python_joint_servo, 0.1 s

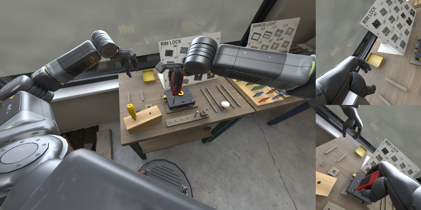R joints 102 13 -90 102 66 -69 60, 460 97 206, 0 1 -100, 82 57 1, 36, tips 15 19 124, 22 69 125, 5 70 125, -13 71 122, -27 67 109. L joints 66 68 -52 107 62 -73 36, 516 354 173, 0 0 -100, -100 -1 0, 46, tips 15 -17 124, 23 -77 125, 6 -77 126, -10 -40 66, -22 -39 59. Torso joints 257. Base. Head 21 51. Camera 98 30 556, 53 22 -82, 36 -93 -2
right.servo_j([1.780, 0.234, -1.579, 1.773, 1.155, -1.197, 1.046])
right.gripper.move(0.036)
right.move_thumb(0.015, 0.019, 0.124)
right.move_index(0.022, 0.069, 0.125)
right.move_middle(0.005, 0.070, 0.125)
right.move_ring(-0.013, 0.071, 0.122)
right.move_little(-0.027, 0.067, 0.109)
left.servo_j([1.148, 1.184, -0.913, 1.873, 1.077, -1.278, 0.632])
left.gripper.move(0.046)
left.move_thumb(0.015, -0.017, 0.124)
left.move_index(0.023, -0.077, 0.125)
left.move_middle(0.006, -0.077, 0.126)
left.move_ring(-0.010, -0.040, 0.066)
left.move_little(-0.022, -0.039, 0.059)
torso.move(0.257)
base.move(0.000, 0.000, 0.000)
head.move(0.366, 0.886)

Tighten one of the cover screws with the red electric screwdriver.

right.servo_j([1.774, 0.248, -1.572, 1.775, 1.171, -1.166, 0.977])
right.gripper.move(0.021)
right.move_thumb(0.019, 0.060, 0.109)
right.move_index(0.020, 0.047, 0.118)
right.move_middle(0.005, 0.057, 0.120)
right.move_ring(-0.012, 0.065, 0.120)
left.move_ring(-0.010, -0.041, 0.066)
left.move_little(-0.021, -0.040, 0.059)
